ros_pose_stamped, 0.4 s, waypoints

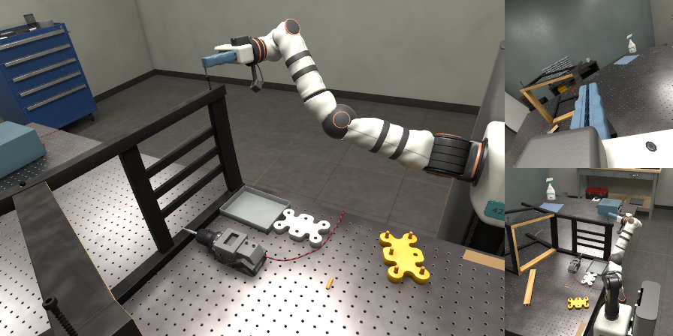R 245 -706 393, 92 -39 5, -38 -91 -15, 3. Camera 876 -182 627, -68 -47 -56, -51 86 -10
pose: {position: {x: 0.2454, y: -0.7060, z: 0.3928}, orientation: {x: 0.662, y: -0.189, z: 0.719, w: 0.090}}
gripper: {position: 0.0028}

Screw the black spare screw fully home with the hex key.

pose: {position: {x: 0.2453, y: -0.7044, z: 0.3902}, orientation: {x: 0.672, y: -0.205, z: 0.704, w: 0.102}}
gripper: {position: 0.0000}
